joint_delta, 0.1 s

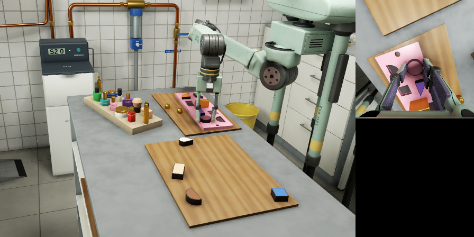R joints 61 103 -71 135 -67 93 9, 536 54 39, 0 0 -100, 92 -38 0, 37. Torso joints 579. Base. Camera 1038 1103 545, -32 -85 -41, -94 33 5

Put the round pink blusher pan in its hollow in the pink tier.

R500500500500500500500515
